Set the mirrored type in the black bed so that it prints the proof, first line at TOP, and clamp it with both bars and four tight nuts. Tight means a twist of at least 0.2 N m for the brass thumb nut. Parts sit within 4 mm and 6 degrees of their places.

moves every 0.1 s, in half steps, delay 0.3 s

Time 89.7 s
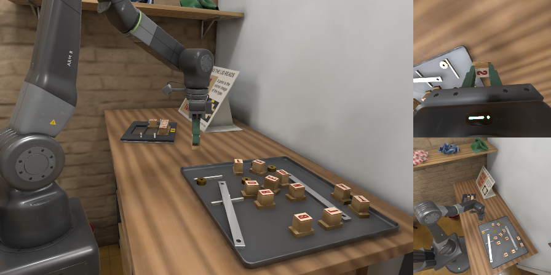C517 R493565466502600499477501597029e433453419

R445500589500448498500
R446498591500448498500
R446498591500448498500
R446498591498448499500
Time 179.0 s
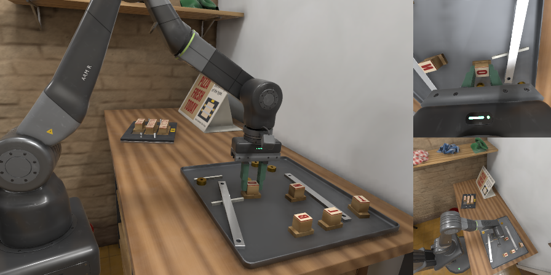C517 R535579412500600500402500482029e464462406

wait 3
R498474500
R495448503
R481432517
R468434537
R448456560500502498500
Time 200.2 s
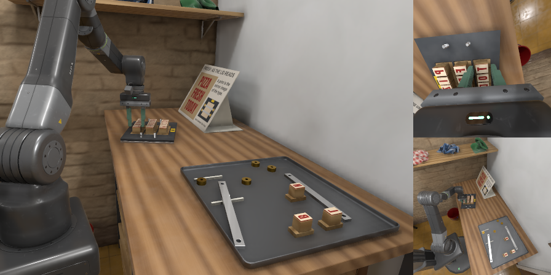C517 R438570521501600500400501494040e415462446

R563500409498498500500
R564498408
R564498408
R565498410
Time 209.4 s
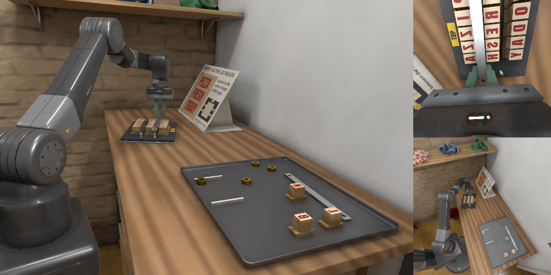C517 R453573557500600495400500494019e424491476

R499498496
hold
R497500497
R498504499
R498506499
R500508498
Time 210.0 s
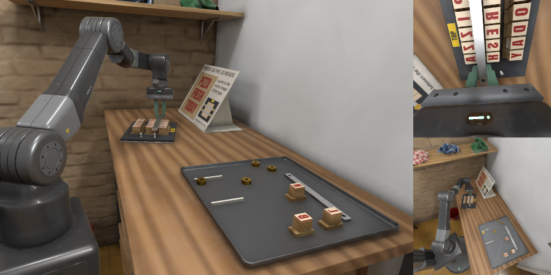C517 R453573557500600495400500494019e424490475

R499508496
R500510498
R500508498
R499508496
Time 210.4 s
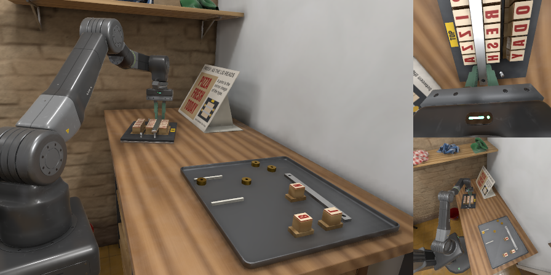C517 R453575557500600495400500494019e424491476

R499508496
R500508498
R500510498
R499508496
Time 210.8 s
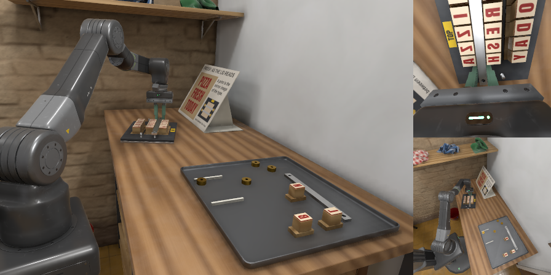C517 R453578557500600495400500494019e424492476

R499508496
R499506496
R500506498
hold
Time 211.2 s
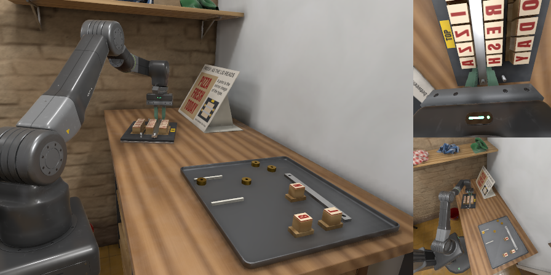C517 R453580557500600495400500494019e424493477

R500500498
hold
hold
R499500496500500500510
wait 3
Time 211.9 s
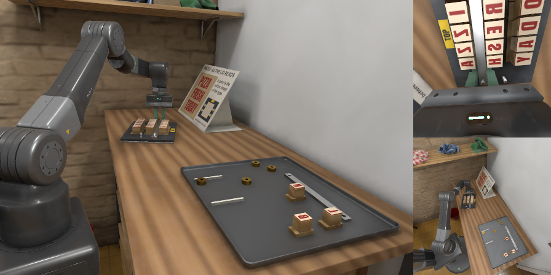C517 R453581557501600494400500494019e424493477

hold
hold
R501484498
R501460498
R511440485500500500505
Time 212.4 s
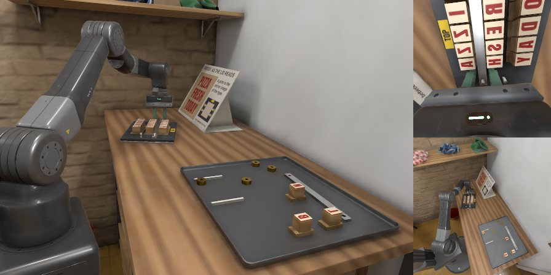C517 R453581557501600494400500494029e424493477

R530434464
R554448442502498500500
R569472426502496500500
R575490416500494502500
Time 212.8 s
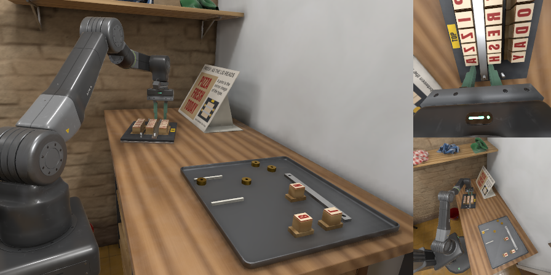C517 R458569553501600495400500494032e425488473

R578496415500494502500
R578498415500496500500
R577498416500496500500
R577498416502494500500
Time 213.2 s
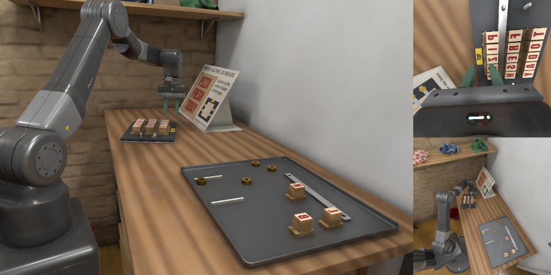C517 R472568538500600496400499491034e432478463

R578498415502494500500
R578496415500494498500
R577498416500494498500
R577498416500494500500
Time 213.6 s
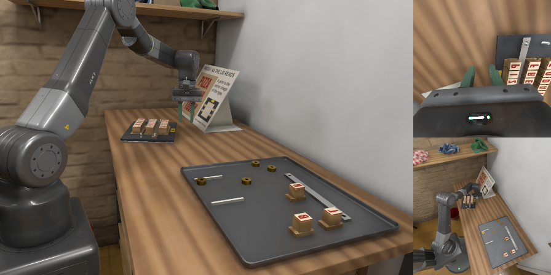C517 R489568520500600497401499487034e440472453

R578498415500494500500
R578498415502494500500
R576498414502494500500
R577498416
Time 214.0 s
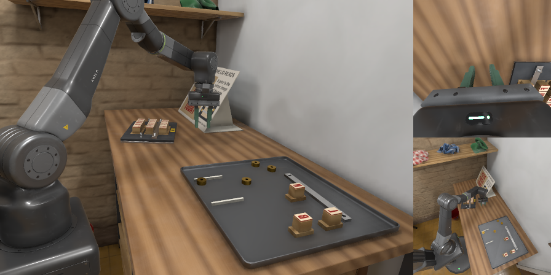C517 R506568503500600497402499482034e447469445

R579498417500496500500
R579498417500494500500
R577498416500494500500
R577498416501494498500
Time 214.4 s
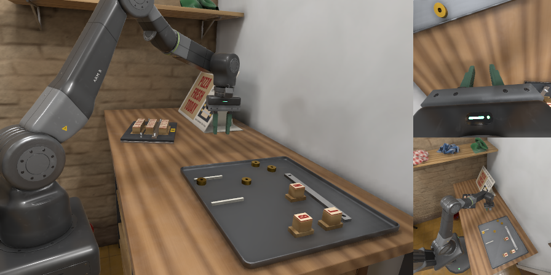C517 R523567485500600498402499479034e455468437

R577498416501494498500
R577498416500494500500
R577498418500494500500
R577500418500494500500
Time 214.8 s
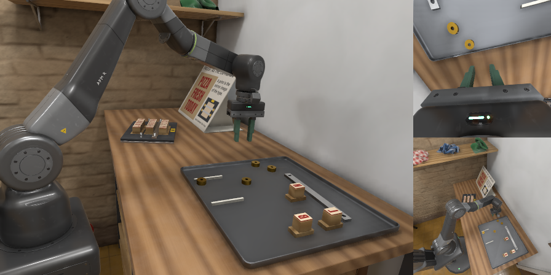C517 R539567467500600499403500474034e464470430

R577498418
R575500418502496500500
R574500421501496498500
R560504434
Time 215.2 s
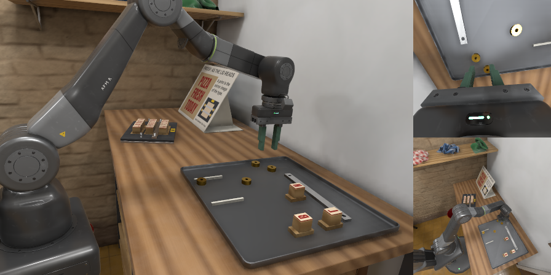C517 R556567450499600499405499470034e475475424

R541512455
R521512474
R507506488
hold
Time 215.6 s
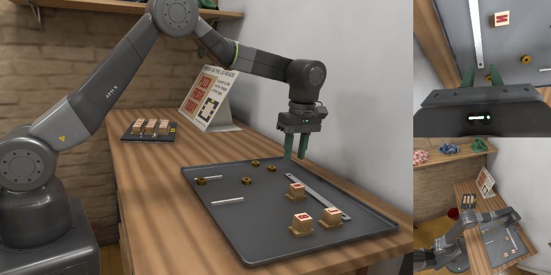C517 R570569436500600500405500469034e483480419

hold
hold
hold
R497498503
R495498505
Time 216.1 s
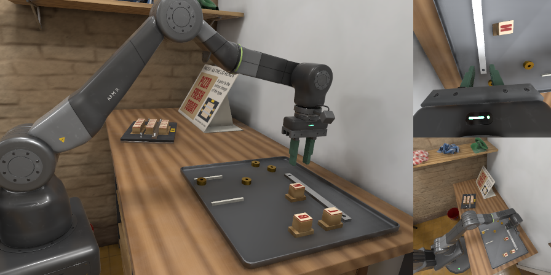C517 R571570435500600500405500469034e484481418

hold
hold
hold
R498524499
R498548499
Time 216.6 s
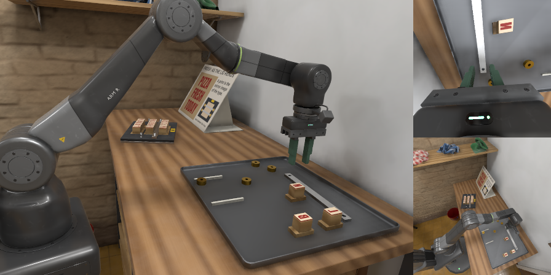C517 R571570435500600500405500469034e484481419

R498554500
R498546500500498500500
R498536500
R498526499500500500500
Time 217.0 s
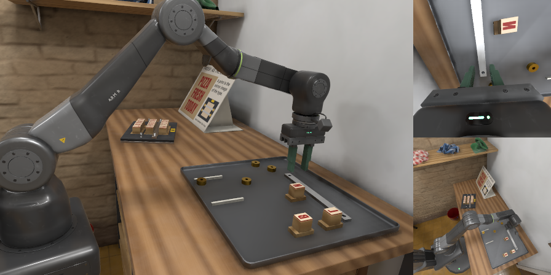C517 R571578435500600500405500469034e486483419

R496514499
hold
R498498500
R498498500500500500466
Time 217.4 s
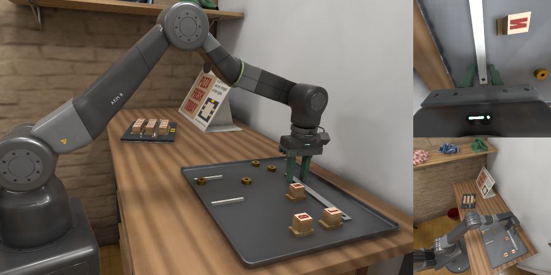C517 R570584435500600500405500468034e488485420

hold
R498498500
hold
hold
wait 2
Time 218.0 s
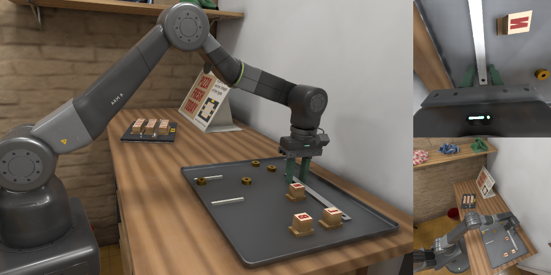C517 R570584435500600500405500468030e488486420

hold
R498480500
R498460500
R495436503
R486426510
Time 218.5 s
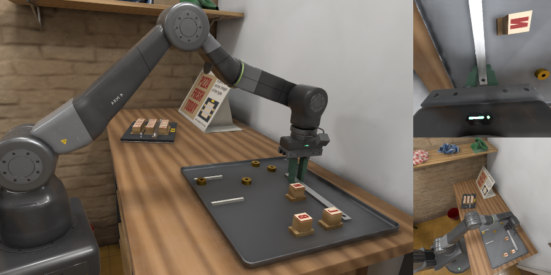C517 R571582435500600500405500468019e488485420

R459442536
R432472561500502500500
R417492575500504500500
R415496576500504500500
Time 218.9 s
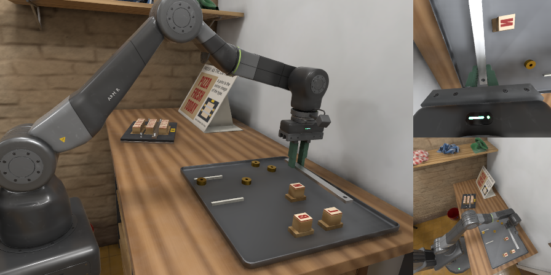C517 R567570439500600500405500468019e482479420

R417498575498504500500
R417498575500506500500
R417498575500506500500
R417496573500506500500
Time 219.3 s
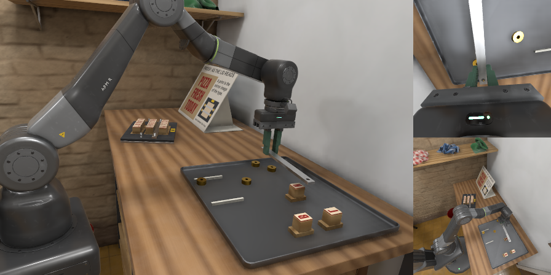C517 R550569455500600500404500471019e470472426

R417498575500504500500
R417498575500504500500
R417498573500506500500
R419498573500506500500
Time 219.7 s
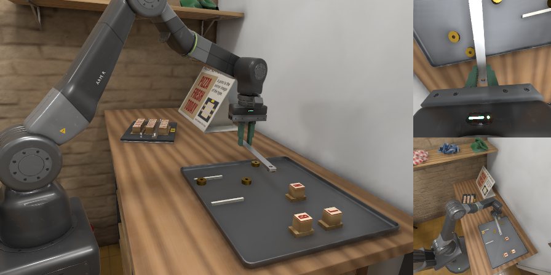C517 R532569471500600500403500475019e460468431

R419498573500504502500
R419498575500504502500
R419498575500506500500
R417498573500506500500
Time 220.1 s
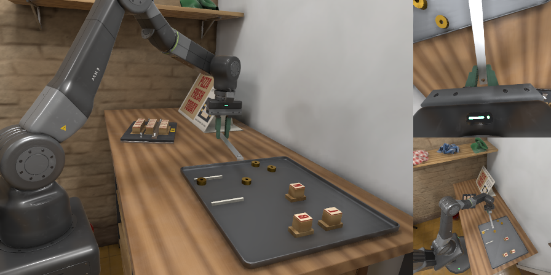C517 R515569487500600500402500479019e451466437

R417498573500506500500
R419498573
R419500573500504500500
R419500573500506502500
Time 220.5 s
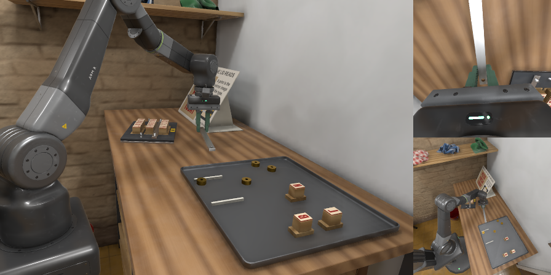C517 R497569504500600499401500484019e442466443

R419498573502506501500
R419496573502506500500
R419496573500506500500
R419498573500504500500
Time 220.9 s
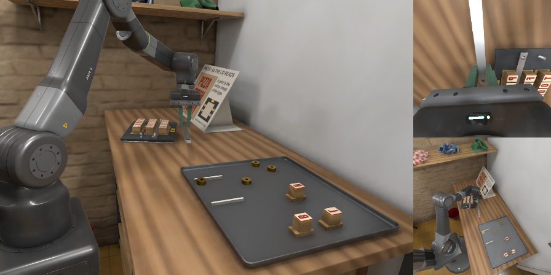C517 R480570520500600500401500488019e435469451

R419500573500504500500
R419498573500504500500
R421498572500504502500
R422498570502504501500
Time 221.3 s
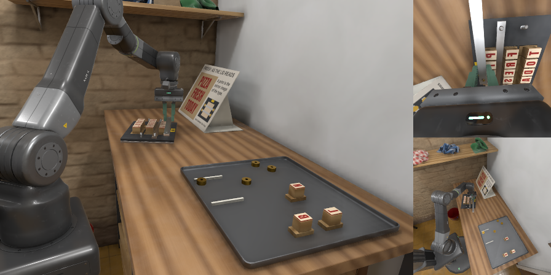C517 R462570536501600499400500491019e427474459

R429498562
R438502552500500500500
R459510535
R478516520
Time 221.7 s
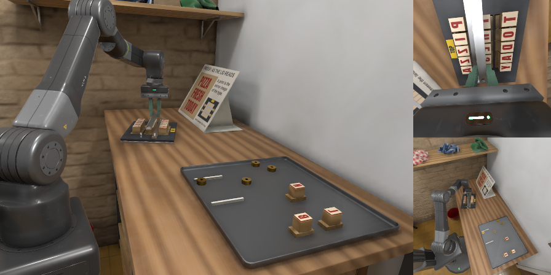C517 R446570552500600500400500494019e420481468

R491510506
hold
hold
hold
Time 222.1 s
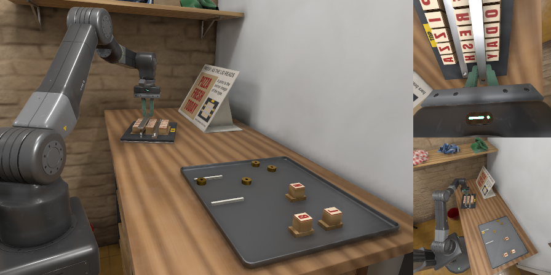C517 R440573557500600500400500494019e417485472

hold
hold
R501498494
R502498493
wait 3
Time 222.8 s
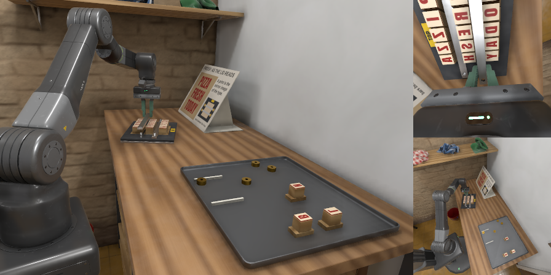C517 R440573557500600500400500494019e417485472

hold
R500500498
R500502498
R500506498
R500508498
R500510498
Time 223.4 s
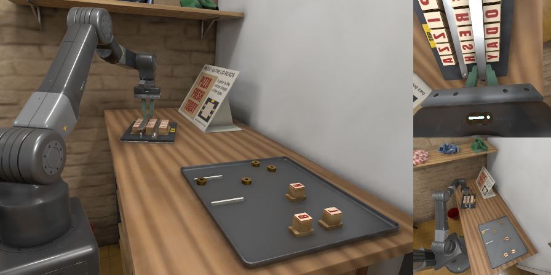C517 R440573557500600500400500494019e417485472

R499508496
R499508496
R500508498
R500510498
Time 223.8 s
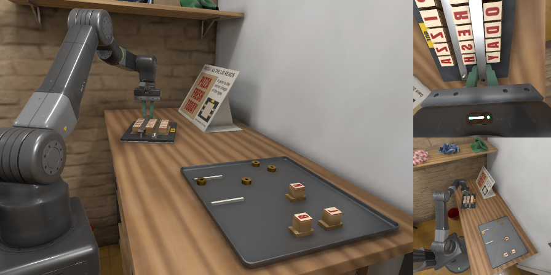C517 R440575557500600500400500494019e417486473

R499508496
R499508496
R499508496
R500508498
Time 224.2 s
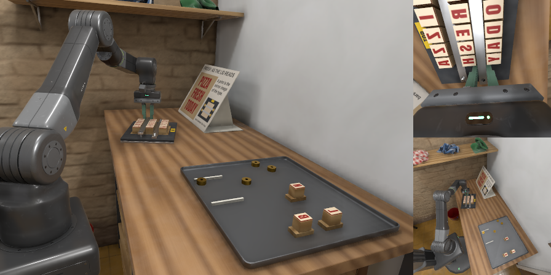C517 R440578557500600500400500494019e417487473

R500506498
R500506498
R499504496
hold
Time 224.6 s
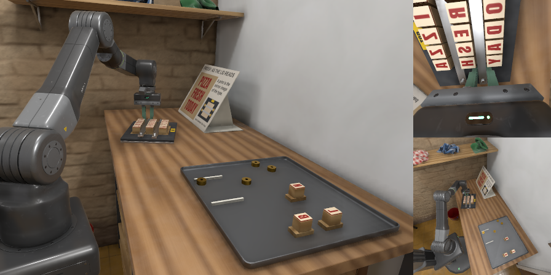C517 R440580557500600500400500494019e417487474

hold
R499500496500500500510
hold
hold
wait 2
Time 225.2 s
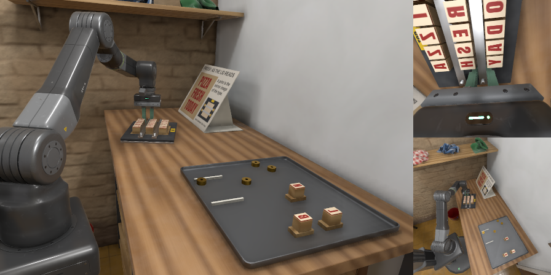C517 R440581557500600500400500494019e417487474

R500498498
R500486498
R500462498
R513446487500500500509
R538446462500498500500
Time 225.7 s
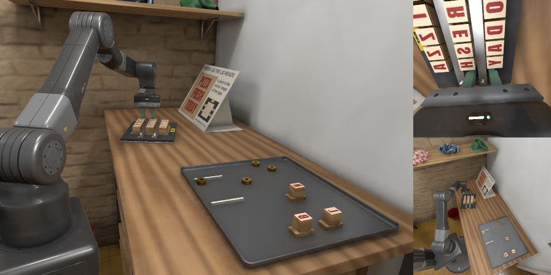C517 R440581557500600500400500494029e417487474

R562460442500496500500
R574478431500494500500
R579494426500492500500
R580498423500492500500
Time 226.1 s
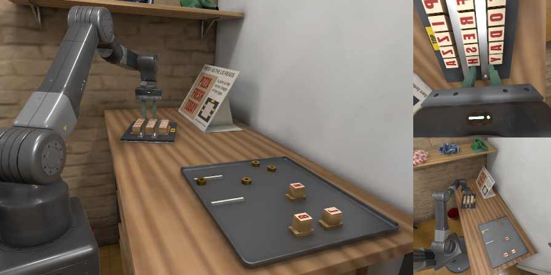C517 R446571552500600500400500493031e421480467

R581496425500492500500
R581496425500490500500
R581498425500490498500
R580498423500492498500
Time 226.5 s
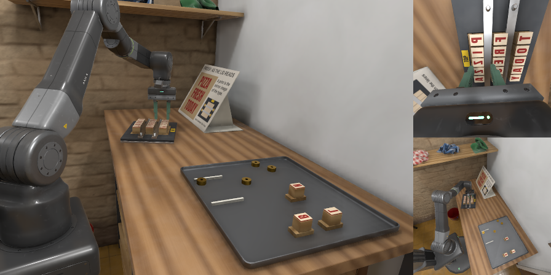C517 R463570537500600500401500487038e429473458

R580498423500492500500
R581498425500492500500
R581498425500490498500
R579498426500490498500
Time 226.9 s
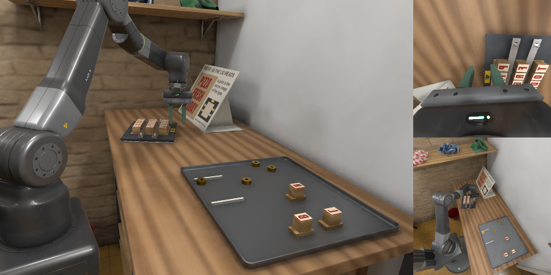C517 R480570521500600500402500481038e436469450

R578498424500492500500
R581498425500492500500
R581498425500492500500
R581498425500492498500
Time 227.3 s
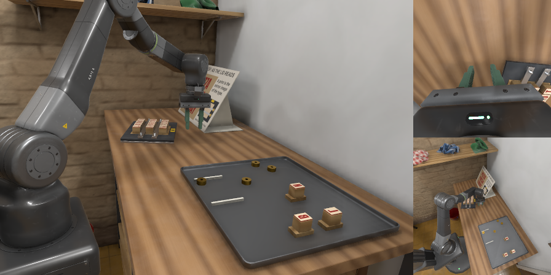C517 R500570504500600500404500473038e444467444

R581498425500490498500
R581498425500490500500
R579498426500492500500
R579498426498492499500
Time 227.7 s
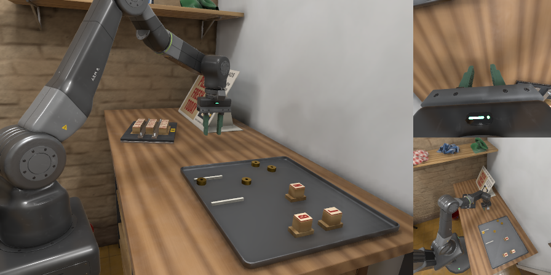C517 R517570488500600500406500467038e452467438

R577498426498492499500
R576500430500494500500
R566498439500496500500
R549498453
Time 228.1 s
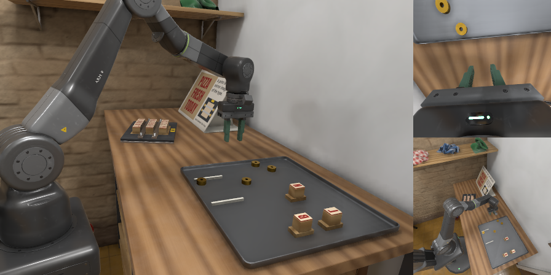C517 R532570474500600500408500461038e462470432

R530498470
R511498487
hold
hold
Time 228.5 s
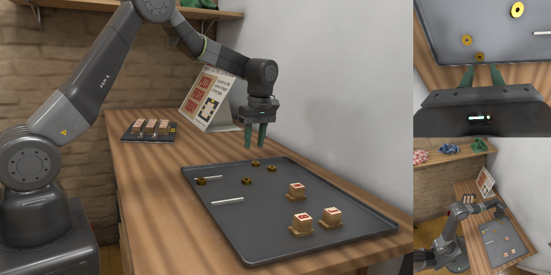C517 R546570462499600500409499459038e469472429

hold
hold
hold
R498500500
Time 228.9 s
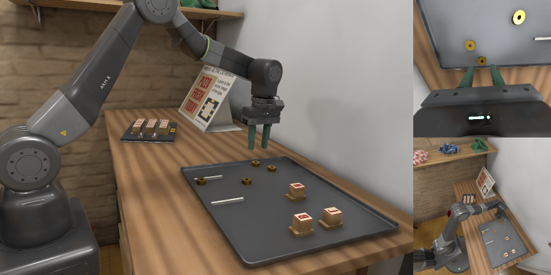C517 R546570462500600500409499459038e469472429

hold
R498498500
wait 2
R498524499
R497548497
R498556499
